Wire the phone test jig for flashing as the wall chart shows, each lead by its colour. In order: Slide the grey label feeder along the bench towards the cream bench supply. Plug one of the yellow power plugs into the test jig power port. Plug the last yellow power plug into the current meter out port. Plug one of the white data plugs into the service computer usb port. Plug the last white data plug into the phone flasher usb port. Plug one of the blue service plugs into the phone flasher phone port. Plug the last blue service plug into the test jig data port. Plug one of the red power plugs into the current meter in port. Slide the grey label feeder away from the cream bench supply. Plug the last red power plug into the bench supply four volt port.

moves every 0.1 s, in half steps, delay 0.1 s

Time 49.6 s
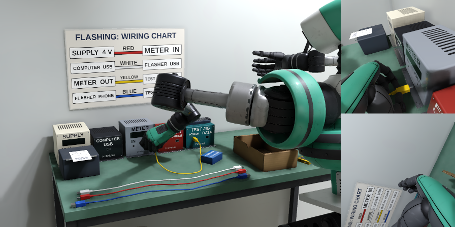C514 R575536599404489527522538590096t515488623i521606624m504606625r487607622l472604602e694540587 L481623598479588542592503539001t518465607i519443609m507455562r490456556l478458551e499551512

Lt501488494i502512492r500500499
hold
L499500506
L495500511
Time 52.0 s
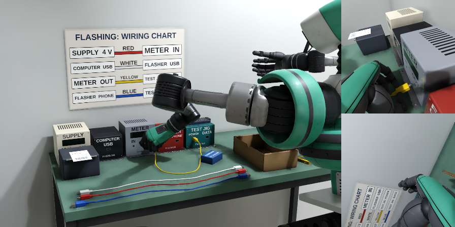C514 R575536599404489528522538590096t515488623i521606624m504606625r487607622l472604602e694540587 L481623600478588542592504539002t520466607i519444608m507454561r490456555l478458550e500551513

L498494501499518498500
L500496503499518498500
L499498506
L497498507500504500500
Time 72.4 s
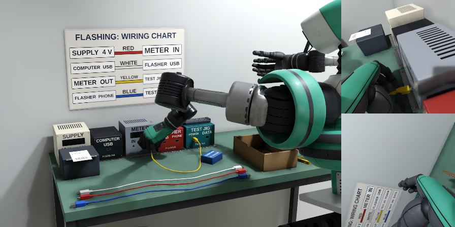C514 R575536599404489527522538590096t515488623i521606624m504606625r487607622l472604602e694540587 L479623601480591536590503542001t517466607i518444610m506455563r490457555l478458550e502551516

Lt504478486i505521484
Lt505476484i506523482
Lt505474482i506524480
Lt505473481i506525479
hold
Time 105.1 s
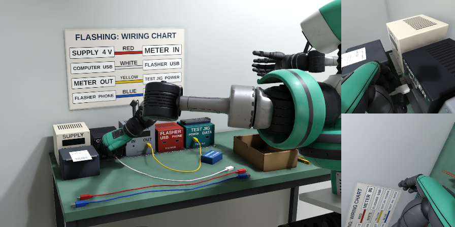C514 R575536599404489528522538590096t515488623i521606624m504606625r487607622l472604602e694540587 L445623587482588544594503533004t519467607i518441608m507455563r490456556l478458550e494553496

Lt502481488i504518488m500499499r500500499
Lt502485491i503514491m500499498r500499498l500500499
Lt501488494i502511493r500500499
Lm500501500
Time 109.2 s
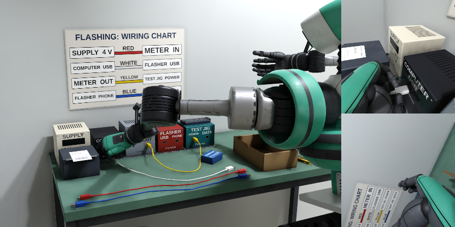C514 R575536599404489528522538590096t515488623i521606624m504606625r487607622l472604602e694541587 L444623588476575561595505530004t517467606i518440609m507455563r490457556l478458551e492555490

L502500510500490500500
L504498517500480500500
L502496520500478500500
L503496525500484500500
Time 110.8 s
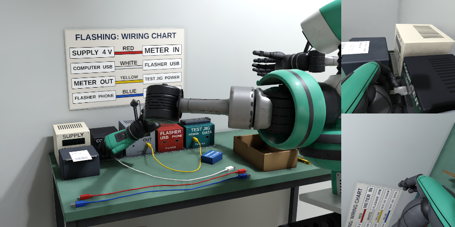C514 R575536599404489527522538590096t515488623i521606624m504606625r487607622l472604602e694541587 L443622591471576557588498547003t514466606i518440609m507455563r490457556l478458551e494556498

hold
hold
hold
L501498509t506478486i505524483m500500501r500500501l500501501e501492502
L502498503t505487494i503514491m500501505r500501504l500500503
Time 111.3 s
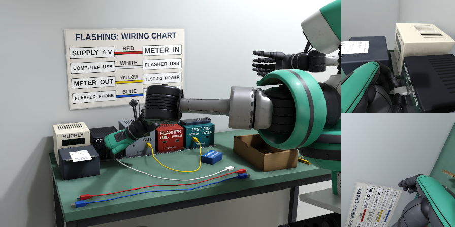C514 R575536599404489527522538590096t515488623i521606624m504606625r487607622l472604602e694541587 L443622591471576558588498547003t514466606i518440609m507455563r490457556l478458551e494556498

L502498503t503500500i500501497m500499507r500502509l501502506
Lt503505502i499496499m500501509r500502505l501502505
Li499496499m500501507r500501503l500501503
L502496503t502505501i499496499r500500503l500500502
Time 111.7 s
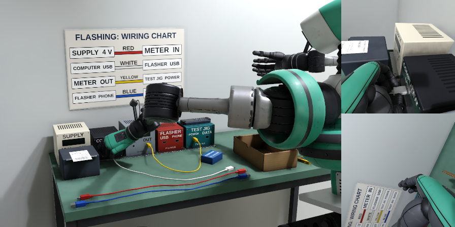C514 R575536599404489528522538590096t515488623i521606624m504606625r487607622l472604602e694541587 L444622591472576558589498546007t517468607i518437608m507456571r490459563l479460556e494555498

L502488499t501501499i500498499l500500502
L503478498t500500499i500500499r500500504
L513468498499506498500i500501500
L527464501497516500500r500501501l500500501
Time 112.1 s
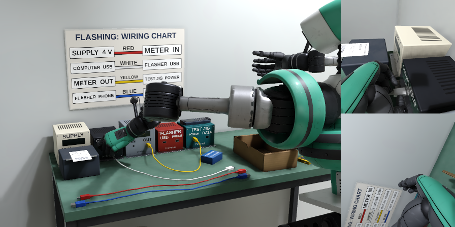C514 R575536599404489528522538590096t515488623i521606624m504606625r487607622l472604602e694541587 L444619591472576558589498546010t518471607i518435607m507457574r490459566l478460558e494554497

L540476509497530500500i500501501
L553492519494540499500r500500499
L562500523494546499500l501501501
L565500520494548499500
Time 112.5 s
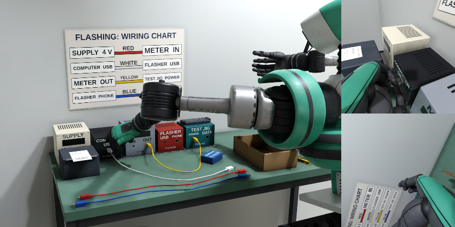C514 R575536599404489527522538590096t515488623i521606624m504606625r487607622l472604602e694541587 L455615594487578561597498523009t518471607i518436608m507457574r490460566l478460559e493552491

L569500515494548499500
L572500508494546499500
L576500503494546502500e498492477
L578500499494548502500
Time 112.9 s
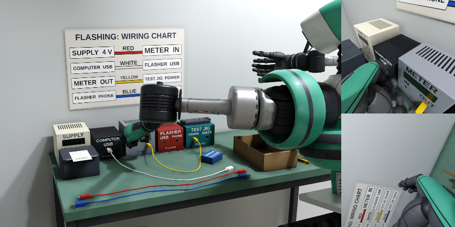C514 R575536599404489527522538590096t515488623i521606624m504606625r487607622l472604602e694541587 L471615597509581558599498488009t518471607i518436608m507457574r490460566l479461560e492552485

L577500495496548501500
L578502489494546502500
L579502487494546502500
L579502484494548502500
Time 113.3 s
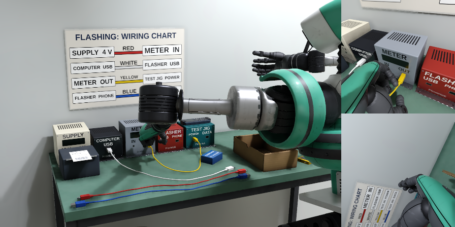C514 R575536599404489527522538590096t515488623i521606624m504606625r487607622l472604602e694540587 L489616595526584548589499454009t518471607i518436608m507457574r490460566l479461560e492552480

L579500477495548503500
L580500471495546503500
L579500467497546502500
L576500466498548504500
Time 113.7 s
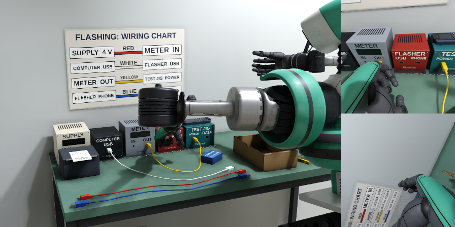C514 R575536599404489527522538590096t515488623i521606624m504606625r487607622l472604602e694540587 L507616589538586533567499426009t518471607i518436608m507457574r490460566l479461560e492552474

L571500465498546504500
L564500465498540504500
L547500472497528502500
L527500483498518501500
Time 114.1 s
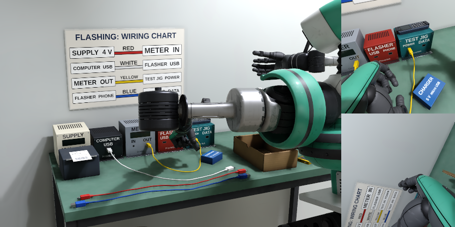C514 R575536599404489527522538590096t515488623i521606624m504606625r487607622l472604602e694540587 L522616582543588520541500409009t518471607i518436608m507457574r490460566l479461560e492553470

L514500492
hold
hold
hold
B497498500
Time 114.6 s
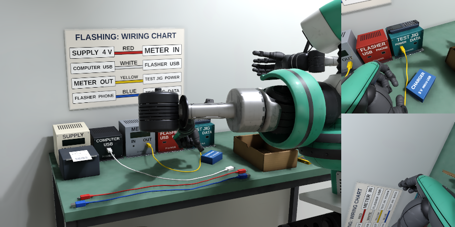C514 R575536599404489528522538590096t515488623i521606624m504606625r487607622l472604602e694540587 L525616580544588517536500407009t518471607i518436608m507457574r490460566l479461560e492553469

B487492499
B474484498
B466478498
B463477498
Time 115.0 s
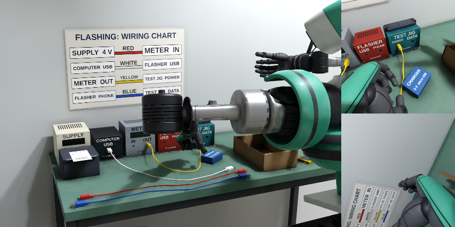C514 R579537596404490528522539590096t515488623i521606624m504606625r487607622l472604602e699540583 L530617577545588516536499407009t518471607i518436608m507457574r490460566l479461560e498553465

B467480498
B477486498
B490493499
hold
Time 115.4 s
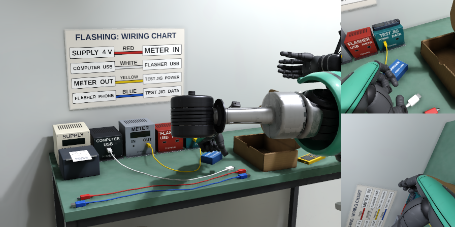C514 R596536585405489528522538590096t515488623i521606624m504606625r487607622l472604602e713540572 L545615566544588517535500406009t518471607i518436608m507457574r490460566l479461560e511553456

hold
hold
hold
hold
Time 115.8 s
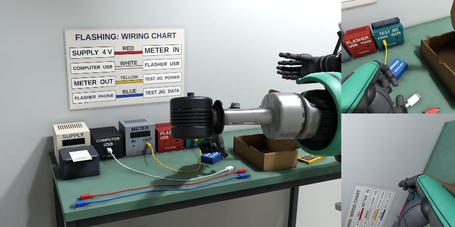C514 R595537586405490528522538590096t515488623i521606624m504606625r487607622l472604602e714540572 L544616567545588516535499406009t518471607i518436608m507457574r490460566l479461560e511553456

hold
hold
hold
hold
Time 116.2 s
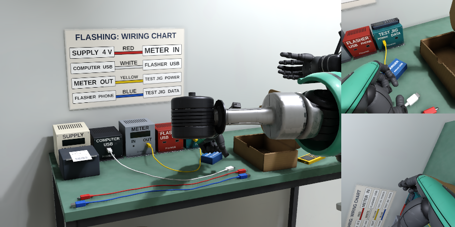C514 R595536586405489528522538590096t515488623i521606624m504606625r487607622l472604602e714540572 L545616567544588516535500406009t518471607i518436608m507457574r490460566l479461560e511553456

L513514498t500503500i500497500
L524530500500502500500t499505500i499495500
L527540501
L524544500501502502500
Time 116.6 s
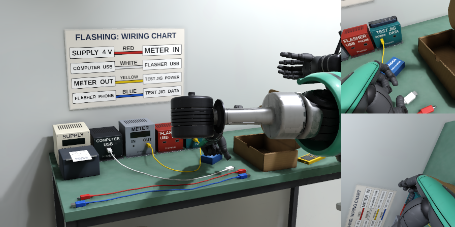C514 R595536585405489528522538590096t515488623i521606624m504606625r487607622l472604602e714540572 L547619567544588516535500406013t517473607i517433608m507457574r490460566l479461560e511554458

L516540499
L506530498
L500516500
L500504500
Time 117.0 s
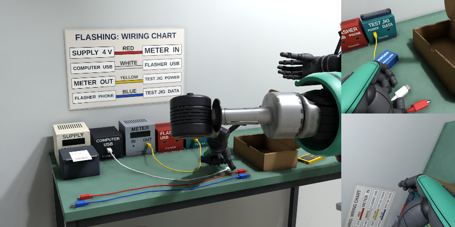C514 R595536586405489528522538590096t515488623i521606624m504606625r487607622l472604602e714540572 L551628567544588516534500406016t517475607i517431608m507457574r490460566l479461560e511555461

hold
hold
hold
L498504501
L498508501
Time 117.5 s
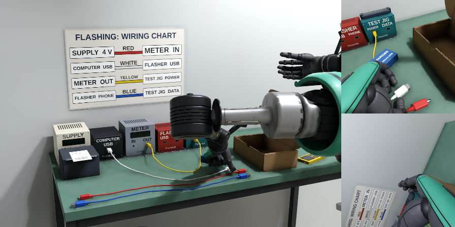C514 R595536586405489528522538590096t515488623i521606624m504606625r487607622l472604602e714540572 L551628567544588516534500406016t517475607i517431608m507457574r490460566l479461560e511555462

L500508500
L500508500
L500508500
L500508500
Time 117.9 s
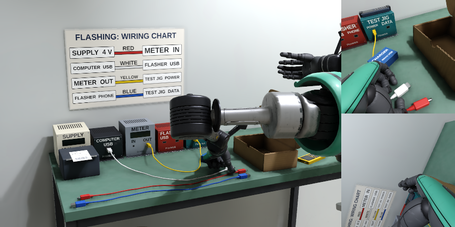C514 R595536586405489528522538590096t515488623i521606624m504606625r487607622l472604602e714540572 L551630567544588516534500406016t517475607i517431608m507457574r490460566l479461560e511555463

L500508500
L500500500
hold
hold
hold
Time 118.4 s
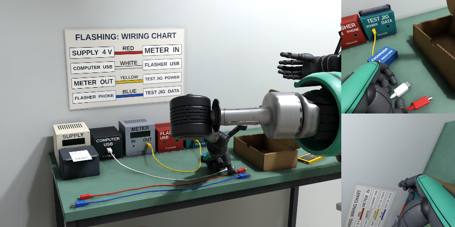C514 R595536586405489528522538590096t515488623i521606624m504606625r487607622l472604602e714540572 L551631567544588516534500406017t517476607i517431608m507457574r490460566l479461560e511556463

Lt500499500
hold
Li500501500
Lt501495500i501505500
hold
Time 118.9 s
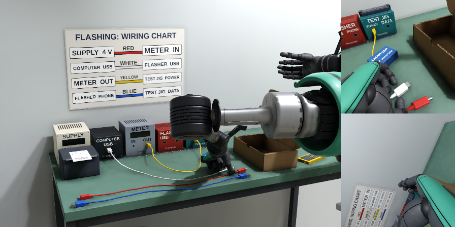C514 R595536586405489528522538590096t515488623i521606624m504606625r487607622l472604602e714540572 L551631567544588516534500406016t517475607i517431608m507457574r490460566l479461560e511556463

Li501505500
Li501505500
Li500505500
Lt499498500i500505500
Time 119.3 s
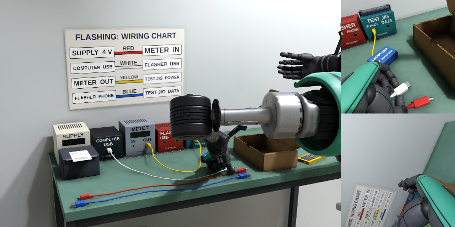C514 R595536586405489528522538590096t515488623i521606624m504606625r487607622l472604602e714540572 L551631567544588516534500406008t518471607i518438608m507457574r490460566l479461560e511556463

Lt499497500i500505500
L500500497t499500499i500501499
Lt501489495i502511494m500500498r500500498l500500498
L500502500t502479489i504519487m500500497r500500497l500500497
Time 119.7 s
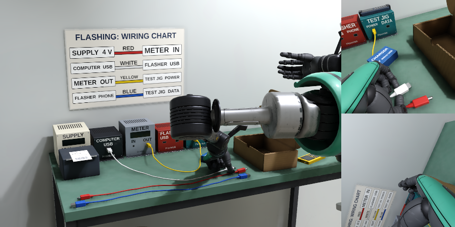C514 R595536586405489528522538590096t515488623i521606624m504606625r487607622l472604602e714540572 L551631567544588516534500406006t517470606i518441608m507457574r490460566l479461560e511556463

Lt503474485i505523483m500500497
L500502500m500500497r500500497l501500497
Li505524482m500500497r500500497
Lm500500497l501499498
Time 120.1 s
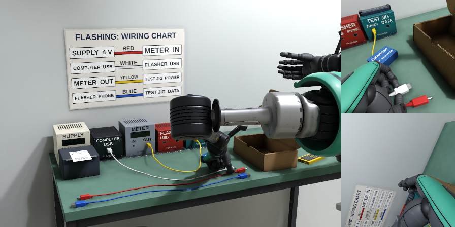C514 R595536585405489528522538590096t515488623i521606624m504606625r487607622l472604602e714540572 L551631567544588516534500406003t517468606i519441608m507457570r490460562l479461556e511556463

Lt503475484m500500497r500500497l500500498
hold
Lt504475483i506525481m500500497r500500497l500500498
hold
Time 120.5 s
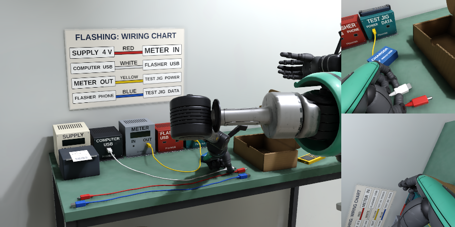C514 R595536585405489528522538590096t515488623i521606624m504606625r487607622l472604602e714540572 L551631567544588516534500406003t517467607i519441609m507457567r491460559l479461554e511556463

hold
Lm500499498r499499499l500499499
L500498500
L500488500
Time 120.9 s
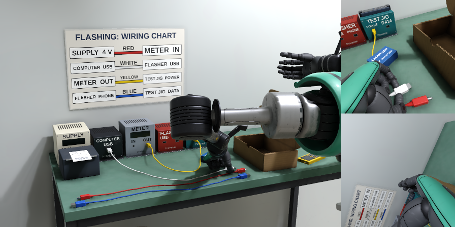C514 R595536585405489528522538590096t515488623i521606624m504606625r487607622l472604602e714540572 L551631567544588516534500406003t517467607i518441609m507456564r490459558l479460552e511556463

L498476504i506526481m500499499r500499499l500499499
L491460511500494500500
L480450521500484500500
L467452537500472500500t504475483i506526480r500499499
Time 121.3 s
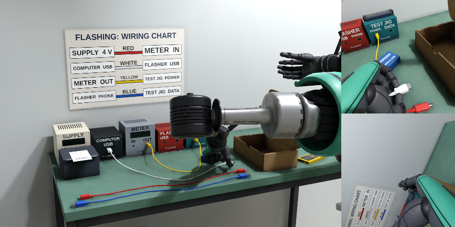C514 R595536586405489528522538590096t515488623i521606624m504606625r487607622l472604602e714540572 L549625569543588518537500407004t517467607i518441609m507455563r490459557l478459551e511555462

L457462550500464500500
L453468555500460500500
L451472552501458502500
L450476547501458502500e503488542
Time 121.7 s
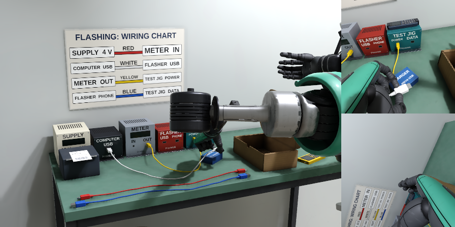C514 R595536586405489528522538590096t515488623i521606624m504606625r487607622l472604602e714540572 L539617580537588528561500420004t517467607i518441609m507455563r490458556l478459551e511553467

L449480543501460502500e503488539
L449484538501460502500e505492538
L451490534501458502500e506494540
L451494532501458502500
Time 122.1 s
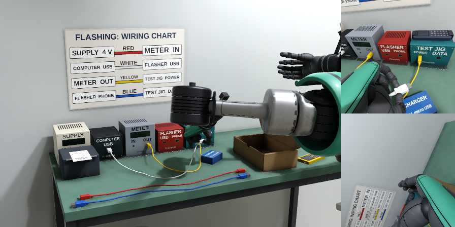C514 R595536586405489528522538590096t515488623i521606624m504606625r487607622l472604602e714540572 L527613589526588539582501443004t517467607i518441609m507455563r490458556l478459551e511551475

L452496526501458502500
L454494522501458502500
L457498518500460503500
L457502515500460503500
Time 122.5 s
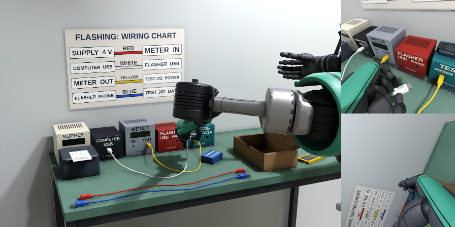C514 R595536586405489528522538590096t515488623i521606624m504606625r487607622l472604602e714540572 L516612595512588545596501471004t517467607i518441609m507455563r490458556l478459551e513551484

L460508513501458502500
L462514509501458502500
L466516507500460503500
L469520505498460501500
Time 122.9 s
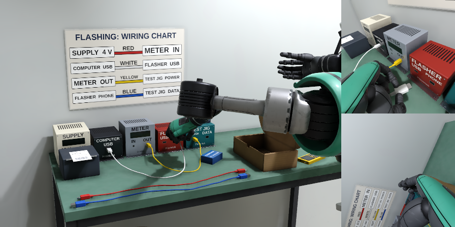C514 R595536586405489528523538590096t515488623i521606624m504606625r487607622l472604602e714540572 L507615598497588547600502502004t517467607i518441609m507455563r490458556l478459551e516552494

L473524507498460501500
L473526521501470502500
L474526536501482502500
L480520534
